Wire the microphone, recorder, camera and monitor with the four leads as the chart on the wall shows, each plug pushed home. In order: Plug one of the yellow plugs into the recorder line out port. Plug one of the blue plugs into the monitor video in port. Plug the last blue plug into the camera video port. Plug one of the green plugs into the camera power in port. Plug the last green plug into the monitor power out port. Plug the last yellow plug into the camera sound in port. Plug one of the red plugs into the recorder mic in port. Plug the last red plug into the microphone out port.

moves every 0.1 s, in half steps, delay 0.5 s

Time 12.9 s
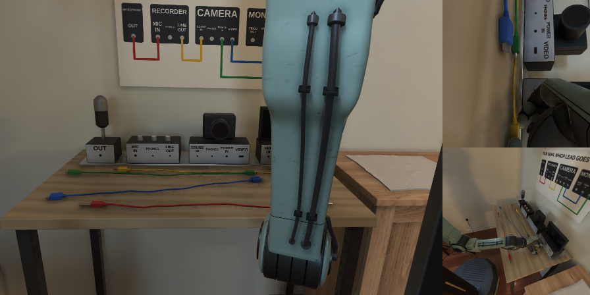C517 R561589481551564557432489573006t522537629i524572631m508552589r487548580e529568348

Rt500498501i500501502m500500502r500500502
Ri500502502
Rt500497501i500502501
Rt500497501i500502500
Rt500496501i499502500
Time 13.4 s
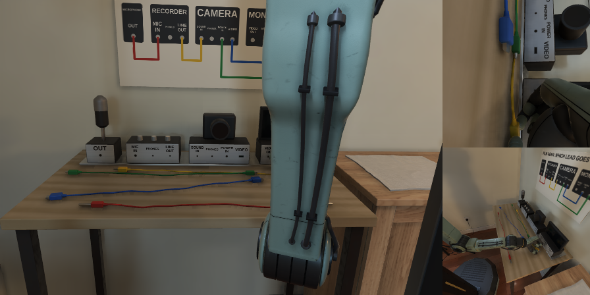C517 R561589481551564557432489573003t522538628i525568629m508552587r487548578e529568348

hold
Rt501497500i500501500
R495502494
R490502488
R490502490
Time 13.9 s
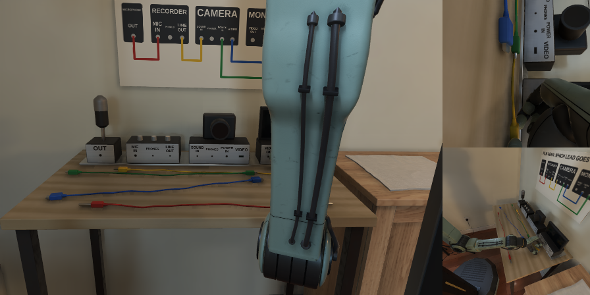C517 R561589481551564557432489573008t521535629i525571631m508553589r487548580e529568348

hold
hold
hold
Rt502500500i500499499
Rt501504500i500495499
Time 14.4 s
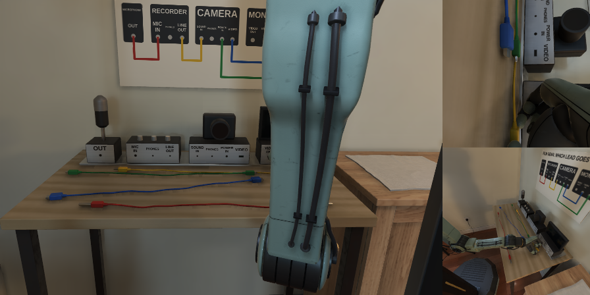C517 R560589479551564557432489573011t521532629i524572631m508553589r487548580e529568346

Rt501505500i500495500
Ri500495500
R500500500t501501499i500499499
Rt502505498i501496497m500500497r500501497
Rt501507497i501494496m500500496r500500496
Rt501503499i501497499
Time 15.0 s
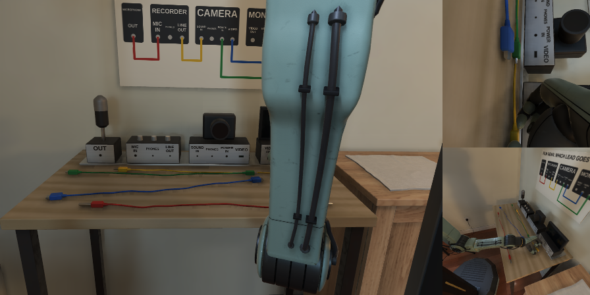C517 R559589479551564557432489573010t521533628i524571630m508553589r487548580e528568346

Rt500503499i500497499m500500496r500500497
Rm500500496r500500497
Rt500504499i500496499m500500496r500500497
Rt501504499m500500496r500501497
R493480495t501506498i501493498m500500496r500501497
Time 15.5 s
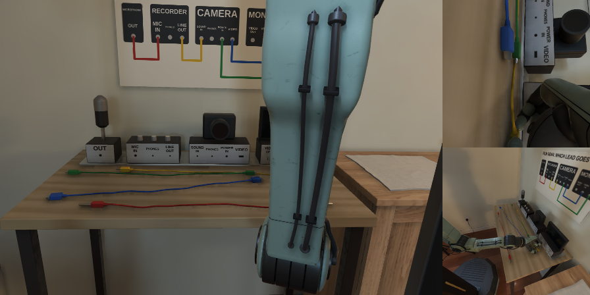C517 R559589479551564557432489573003t522537628i525567629m508553587r487549577e528568346

R486452488500496500500t501507497i501493497r500501497
R459432484500488500500t501508497i501493497m500501497r500501497
R429426482500480500500t501509496i501492496r500501497
R405434484500474500500t502511495i502491495m500501498r500501498
R390446488500470500500t502513494i502489494r500501499
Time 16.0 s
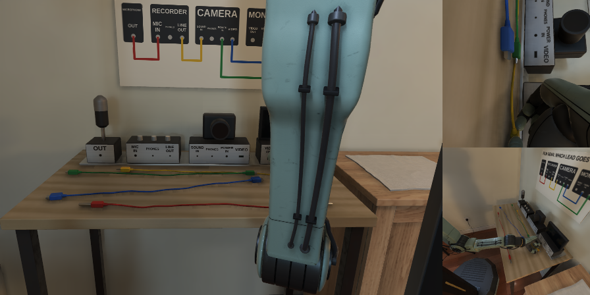C517 R559589479551564557432489573003t522538628i525567630m508553581r487549573e528568346

R383460489500468500500t503514493i503487493
R380472488500466500500t503516492i503486492
R379484487500466500500t503517491i503485491
R378490488500466500500
R376500486498468501500
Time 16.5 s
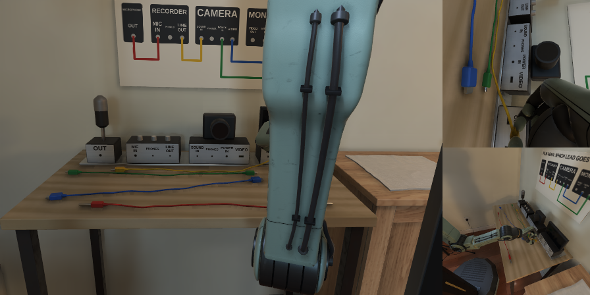C517 R545572475543564564423489563003t521538629i525566630m508554577r487551568e527569345

R378506488500468503500
R378516488500466503500
R379524487500466500500
R384534490500468500500
R392540497500470503500
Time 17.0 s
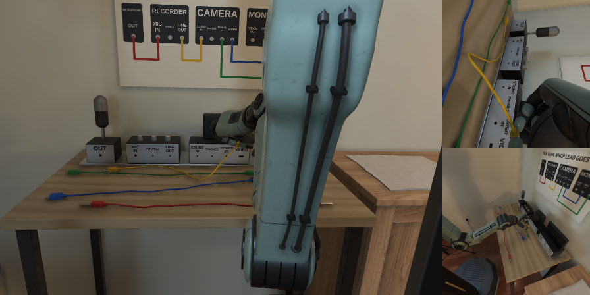C517 R511566473523564574408490537003t522538629i526566630m508554576r487551568e522569346

R412542509500474503500
R435542524500480500500
R461536531500488500500
R481526531
R492516519
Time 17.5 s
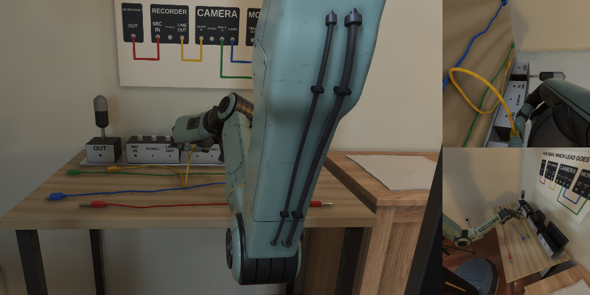C517 R477571470501564577401490509003t522538628i526566630m508554576r487551568e517568348

hold
Rt503515493i502488493r500501499
R500500500t502510495i501492495m500500499
Rt501507497i498494497
hold
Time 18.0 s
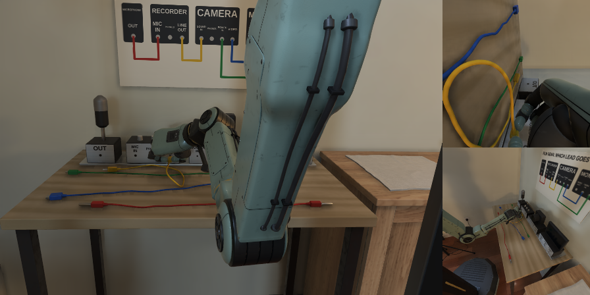C517 R462581476489564576401490494003t522538628i526566630m508554576r487551568e513565356

Rt502507497
hold
hold
R500498500501496502500
R498496501500492503500
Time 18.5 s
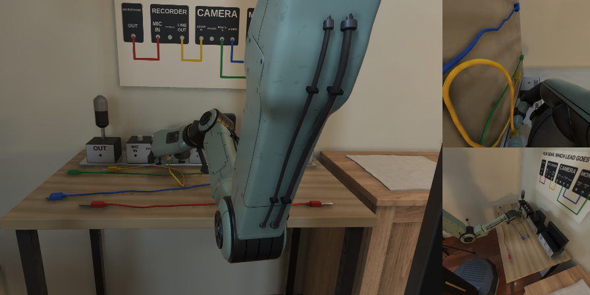C517 R461582477489564576401490494002t522538628i527566630m508554575r486552567e513565356

R497496505
R498498510
R500500513
R501500517
R502500512
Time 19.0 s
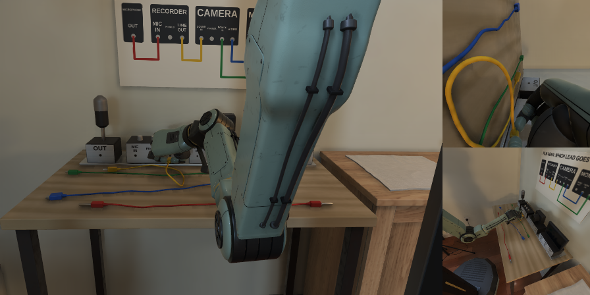C517 R461582477488564576401489493003t522538629i525566631m508554575r486552567e513565356

R501500504
Rt501508496m500500501
Rt502510495i502491495
Ri502492495
Rt502509496i502492496
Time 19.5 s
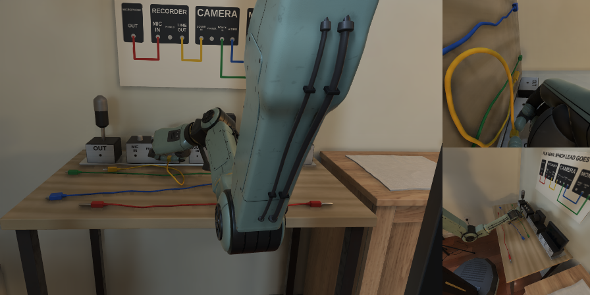C517 R461581480485564576401488490003t522538629i525566631m508554575r486552567e513563360

R500500503t502507497i501494497m500500499
R501500504t501507497
R501500504t501508496i500493496
R500500510t501510495i501491495
R498500517t502512494i502490494m500500501
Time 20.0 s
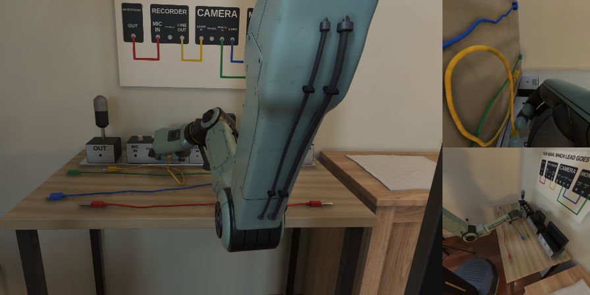C517 R461581480485564576401489491003t522538628i525566630m508554576r486552567e513563360

R499500521t502513494i502488493
R501500520t502515493i503486492
R499502518t501516492i503485491
hold
hold
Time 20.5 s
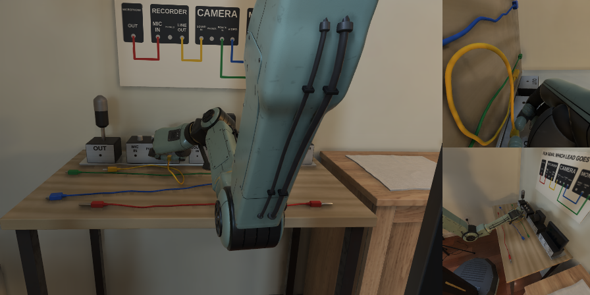C517 R461581481485564576401489491003t522538628i525566630m508554575r486552567e513563361

hold
hold
R500500513
R500500516
hold
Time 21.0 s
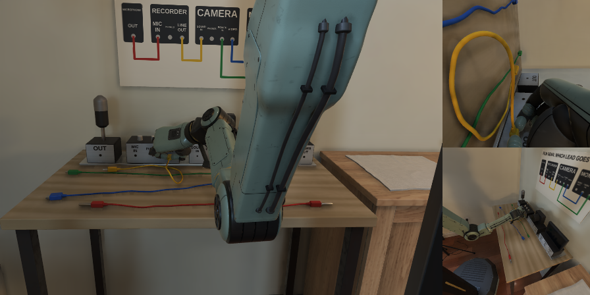C517 R460581483485564576401489491003t524538628i525567630m508554576r486552567e513562364

hold
R499500508
R501500502
R500500497
R500500497
R500500497t500515494i502486492
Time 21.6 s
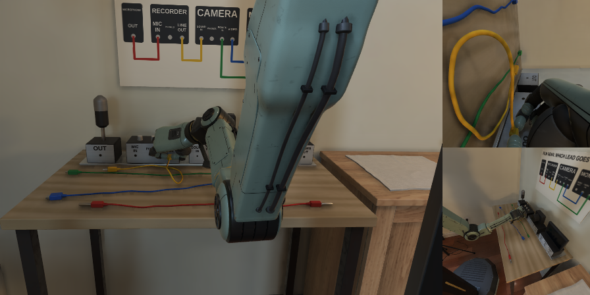C517 R460581484485564575401489491003t524539627i526567630m508554576r486552567e513562364

Rt500510496i501490495m500500499
R500498497t501507498i501493497
hold
Rt501505498i501494497
Rt500502499i500498499
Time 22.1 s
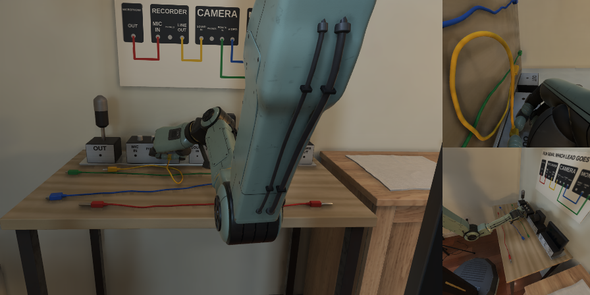C517 R461581483486564576401489491002t523539628i526566630m508554576r486552567e513562363

Rt499500500i499500500
Rt500499500i500501500
hold
R500500500t500499499i500501499
Rt500497499i500503499
Rt500493501i499509499m500499504r500498504
Rt500492501i498512500m500498508r500498506
Rt500496500i499509500m500499510r500499506
Rt500501500i499504500m500499508r500499507
Rm500500506r500499506
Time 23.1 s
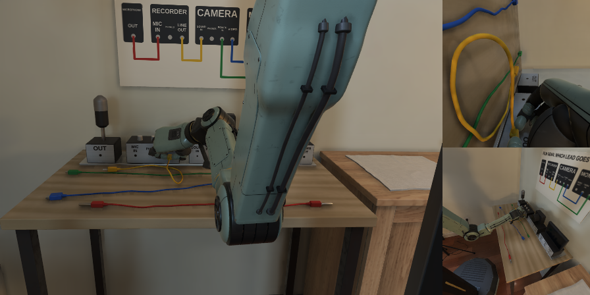C517 R461581483486564576401489491006t523537628i525569631m508554575r486552567e513562363

R500496497m500500504r500498505
R501474489500504500500t500501500r500499503
R502452478500510500500
R514442463500524500500r500500501
R529442453500538500500m500500501
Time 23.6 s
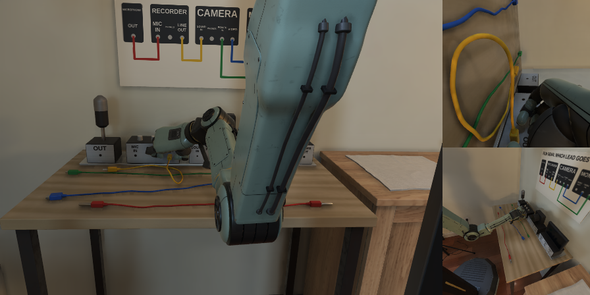C517 R461581483485564576401489491016t522531629i523580630m508552586r487550575e513562363

R557458457500544500500
R588482466500548500500
R604500473500548500500
R608504475500548500500
R609502476500548497500
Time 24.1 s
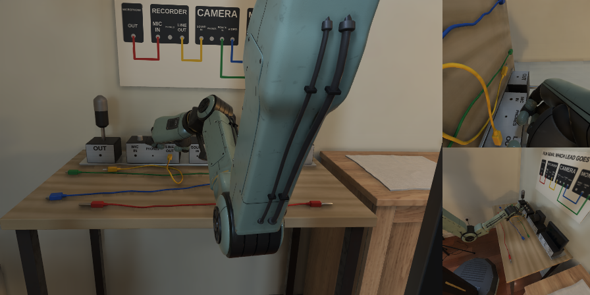C517 R463571477496564577401489504015t522532629i523580630m508552589r487548579e513564358

R609502476500548497500
R609508476499548498500
R609514476499548498500
R602520480500546497500
R593530482500542497500
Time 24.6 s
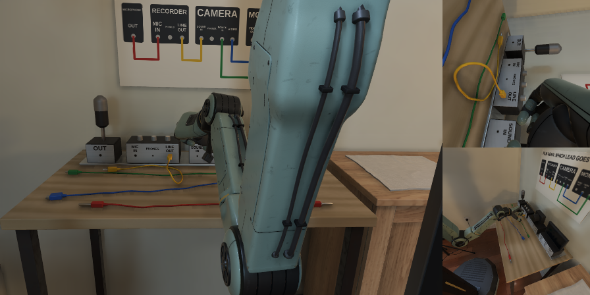C517 R490567468528564571412488546015t522532629i523580630m508552590r487548580e516570342

R571542489500532497500
R546552499499522498500
R525550506499512498500
R511540507500506497500
R501522504
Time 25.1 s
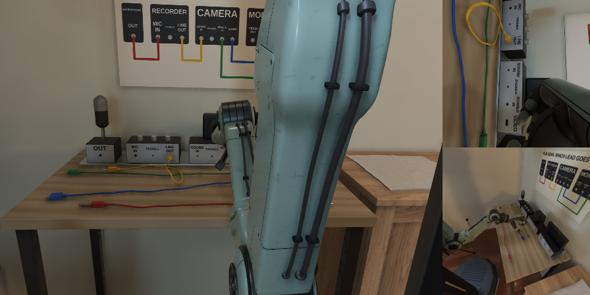C517 R520570461556564553439488579015t522532629i523580630m508552590r487548580e518571332

R498508501500500500500
R500502500
hold
Rt500499500i500501500
R502504499500494500500t500498500i500502500
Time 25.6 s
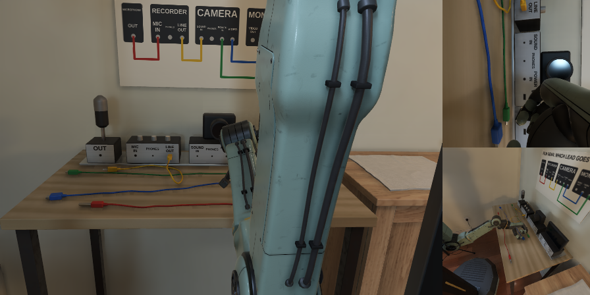C517 R530582460563564544452489587015t522532629i523580630m508552590r487548580e519572329

R503510500500488500500
R504518499500486500500
R503524497500486500500
R502522499500490500500
R500518500500494500500
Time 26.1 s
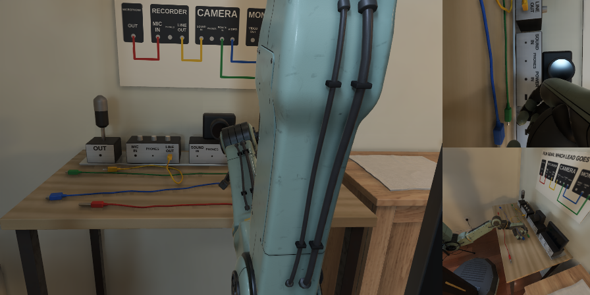C517 R529583460562564545450489586016t522532629i523581630m508552590r487548580e519572328

R500512500
hold
hold
R499502498t500503500i500497500
Rt500505500i500495500
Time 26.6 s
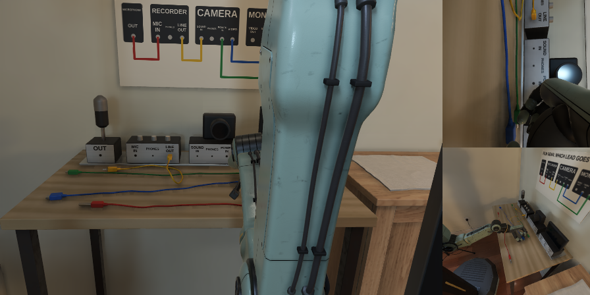C517 R530587461558564551442489580018t522531629i523582630m508552590r487548580e520572326

R499500498
R497500500i501495500
R497500500i500495500
R499496498t500501500
R506470501500494500500t500502500i500500501
R513446507500488500500t500503500i500501500
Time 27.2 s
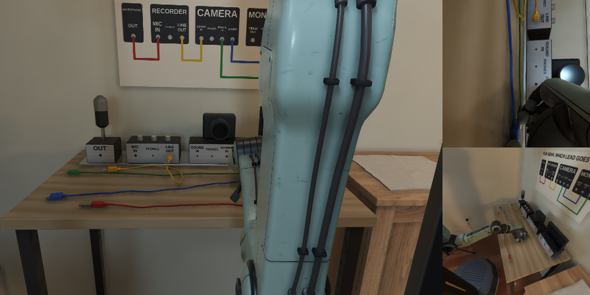C517 R530589460557564551441489580013t522534629i523579630m508552590r487548580e520572325

R524444514500480500500t501504498i501494498m500500498r500500499
R534456517500472500500t501510495i502487494m500500496r500500496
R535464518500468500500t502515492i503482491
R538470518500466500500i503486492m500500496r500500496
R542478520498462501500t502517492i503485493m500500496r500500497
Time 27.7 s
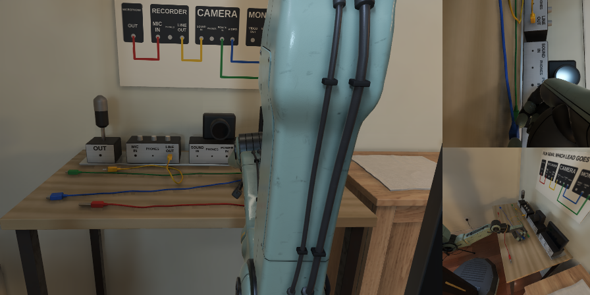C517 R530584460556564553438489578008t522536629i524575631m508552590r487548580e520572325

R543484522498460501500t502518491m500500496r500500497
R550492527500456500500m500500496r500501497
R557500529500450500500i502484491m500500496r500501497
R557508529498450501500
R551514528497456500500m500500497r500501497
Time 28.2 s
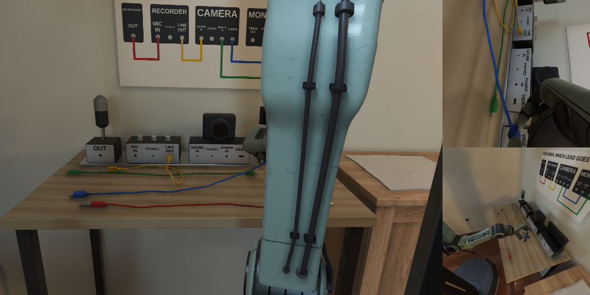C517 R538574466539564567419489557005t522537629i524571630m508552585r487549575e523571335

R542520530497462500500
R532524536498470501500m500501498r500501497
R524528542500478500500
R514526540499486498500
R506522533499492498500m500501499r500501500
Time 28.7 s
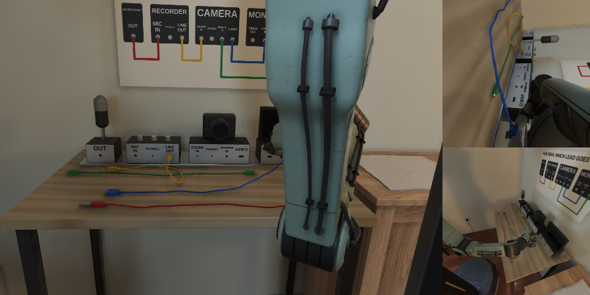C517 R551573473506564577402489517005t522538629i524572631m508552579r487550571e538565354

R501512520
R501504507
R500500500
hold
hold
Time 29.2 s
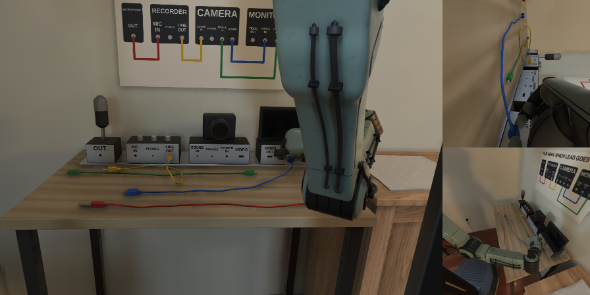C517 R557580483488564576401489494006t522538629i524572631m508553577r487551567e551553371

R500500503492500499500
R498498504482498499500
R496498508483498501500
R499500511
R500498513
R500498516
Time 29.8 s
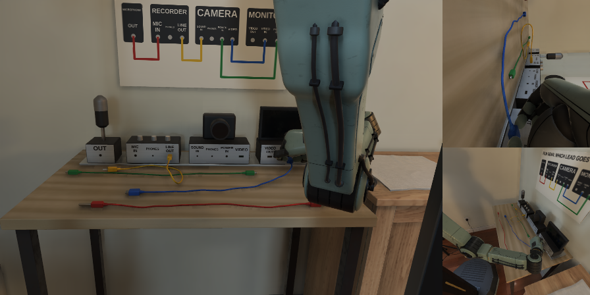C517 R557581485488564576401489493006t522538629i524572631m508554576r487552568e552551373

R497498512
hold
hold
R498500510
R498500517
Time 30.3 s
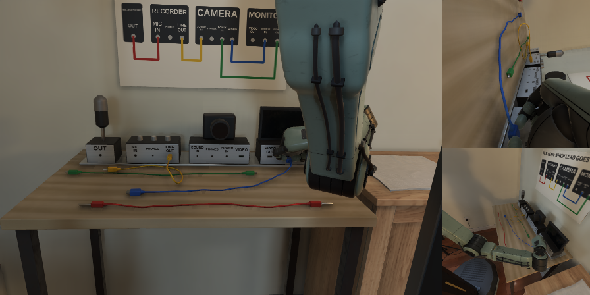C517 R557581488487571569401488493006t522538629i524572631m508554576r487552568e554546379

R498502522
R497502525
R497502525
hold
hold
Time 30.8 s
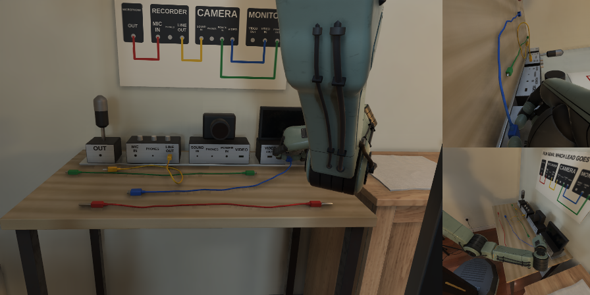C517 R557581488487571569401488493006t523538628i524571630m508554576r487552568e554545380

R498502507
R498502501
R497502497
R498502494
hold
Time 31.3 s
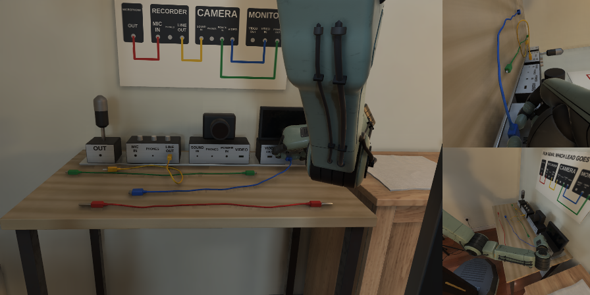C517 R557581490487571569401488493006t524537628i525571630m508554576r487552568e554543382

hold
R497500497
hold
R500500500
hold
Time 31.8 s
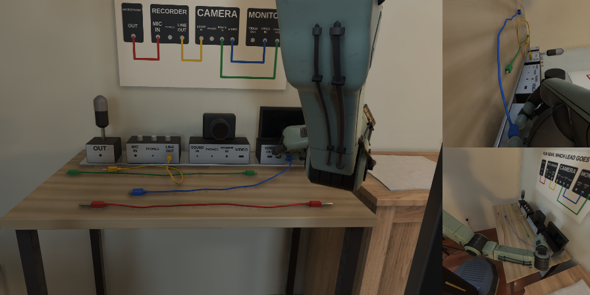C517 R557581490487571569401489493006t522537628i524571630m508554576r487552568e554545381

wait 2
Rt502515493i503486492
Rt501506497i501494497
Rt500499500i499500500
R499500498i499501500
Rt500499500
Rt500499500i500501500
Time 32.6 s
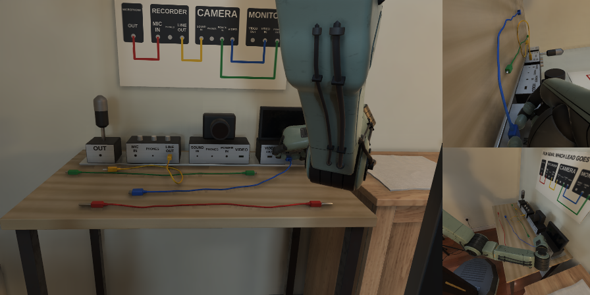C517 R557581490487571569401488493006t522538628i524571631m508554576r487552568e554544381

Rt500497500i500502500
Rt500493501i499508499m500499503r500499502
Rt500492500i499509499m500499507r500498506
Rt500496500i499506500r500497508
R500498500t500501500m500500507r500498508
R501478489498502501500m500500507r500499506
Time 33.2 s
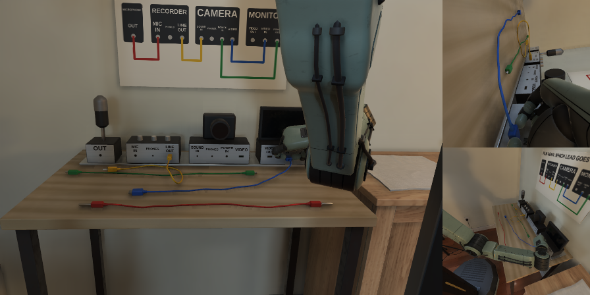C517 R557581490487571569401488493009t522536628i524573631m508554576r487552568e554544381

R501452476495506504500
R491442463488516510500m500500504r500500502
R478444456481524518500
R458454451478528520500
R433470451475532523500
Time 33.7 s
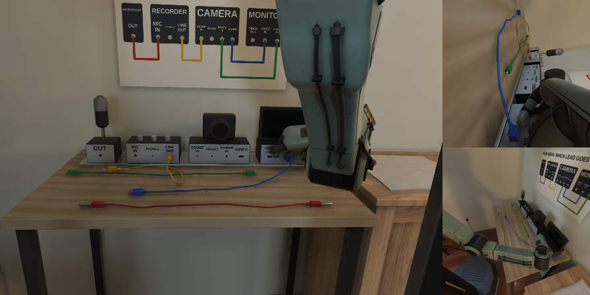C517 R557581489487571569401488493019t522530629i523582631m508553584r487548577e554544381

R410482452472536525500
R396490450472536525500
R392494448472536525500
R390496450473536527500
R392498451473536527500
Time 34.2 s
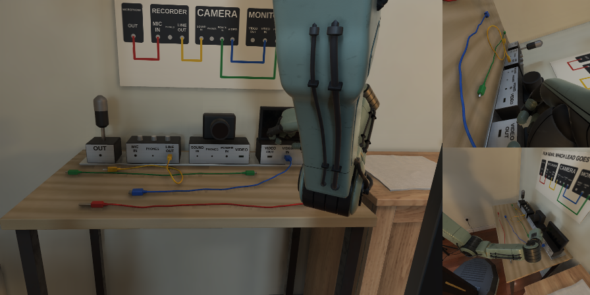C517 R548567476490581558405474520017t522531629i523581631m508553590r487548579e547555370

R393500450470536527500
R393502450470536527500
R392504448473536527500
R392506448473536527500
R393510450472536525500
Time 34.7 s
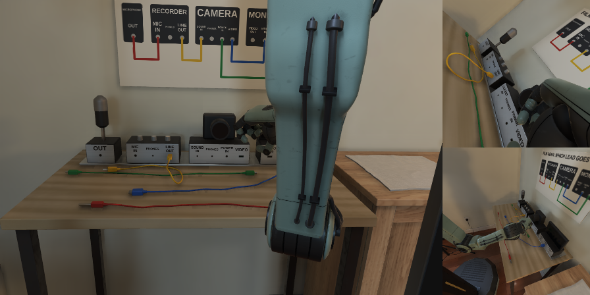C517 R522565463488591540424465555017t522531629i523581631m508553590r487548579e534564358

R396514450472536525500
R400520452472536525500
R401524454473534524500
R407532457475532523500
R414542464476530522500
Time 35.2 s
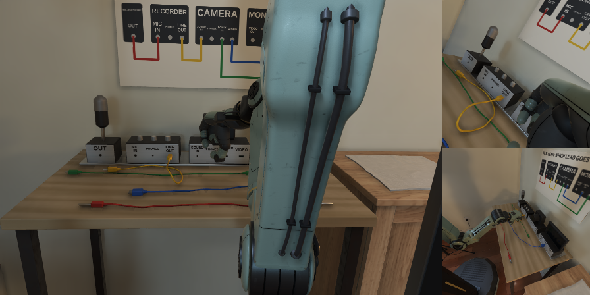C517 R491566449475595521458470586017t522531629i523581631m508553590r487548579e521570343

R434550476483522517500
R454552488489516512500
R475546497493508508500
R490534503497502505500
R500516503
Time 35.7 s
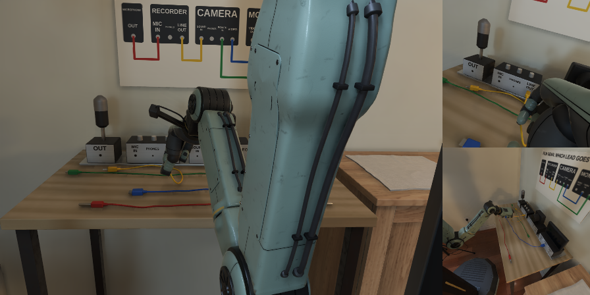C517 R463573436460591508494489599017t522531629i523581631m508553590r487548579e516571333

R500504500
hold
hold
R488506502500496500500
R476514502502490499500
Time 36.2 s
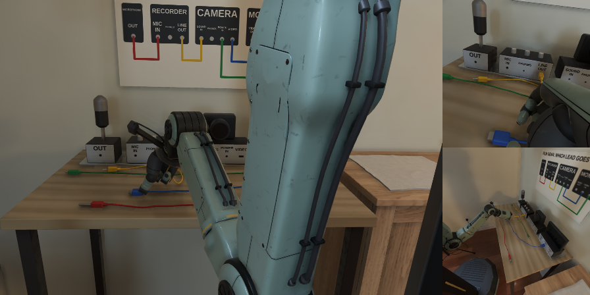C517 R454585434453588505505497600017t522531629i523581631m508553590r487548579e516572329

R476518502502490499500
R483520501500494500500
R491518502500496500500
R497514500
R500508500
hold
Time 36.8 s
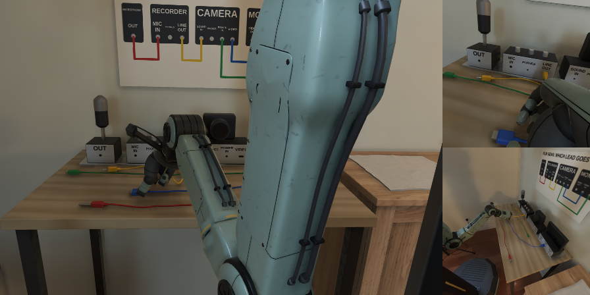C517 R452587434453588503502497600017t522531629i523581631m508553590r487548579e515572329

hold
R500502500t499503500i500496500
Rt500504500i501495500
R503502500i501495500
Rt500503500i501495500
